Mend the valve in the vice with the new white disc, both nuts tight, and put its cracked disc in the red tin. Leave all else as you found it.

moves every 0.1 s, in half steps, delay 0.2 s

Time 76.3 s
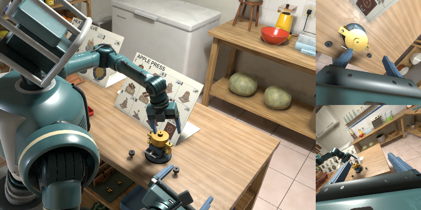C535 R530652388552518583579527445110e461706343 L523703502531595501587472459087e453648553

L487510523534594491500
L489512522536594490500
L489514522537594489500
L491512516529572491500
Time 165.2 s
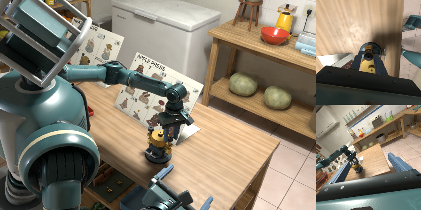C535 R530652388552518583579527445110e460706343 L528712501500600500410500456034e464662540

L500500500500566500500
L500500500500594500500
L500500500500604500500e502486504
L500500500500606500500
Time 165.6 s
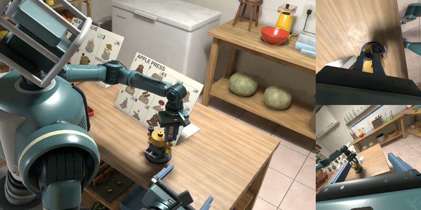C535 R529652388552518583579527445110e460706343 L527712501500600500400500493023e464661540

L502500499500608500500
L502500499500608500500e502484504
L502500499497608499500
L502500499498608501500
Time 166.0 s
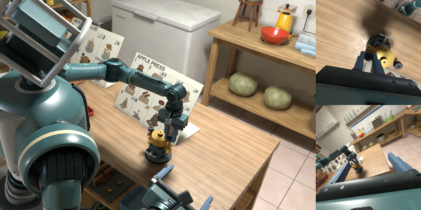C535 R529652388552518583579527445110e461706343 L527712501500600500426500568023e465658541

L502500499500606500500
L502500499499608498500
L502500499499608498500e503490501
L504500498499608498500
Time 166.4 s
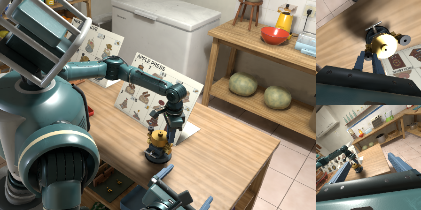C535 R529652388552518583579527445110e461706343 L527712501500600500499500600023e465657541

L504502498498608501500
L504502498498606501500e501486502
L503502496497608499500
L501502497497608499500
